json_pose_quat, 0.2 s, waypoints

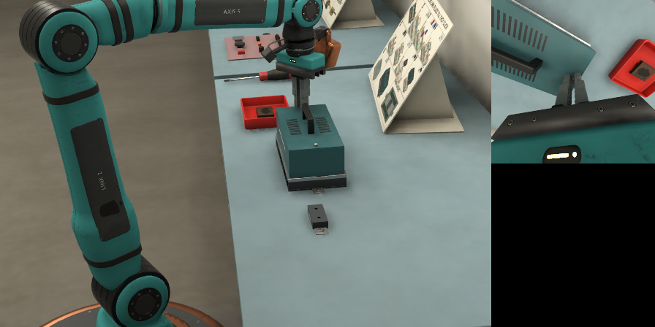R 534 68 109, 0 0 -100, -34 94 0, 7. Base. Camera -269 -1447 782, 36 83 -43, 91 -42 -5
{"arm": {"position": [0.534, 0.068, 0.109], "rotation": [0.000, -0.171, 0.985, -0.002], "gripper": 0.007}, "base": [0.000, 0.000, 0.000]}

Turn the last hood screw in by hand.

{"arm": {"position": [0.534, 0.067, 0.109], "rotation": [0.003, 0.125, 0.992, -0.003], "gripper": 0.000}, "base": [0.000, -0.001, 0.000]}
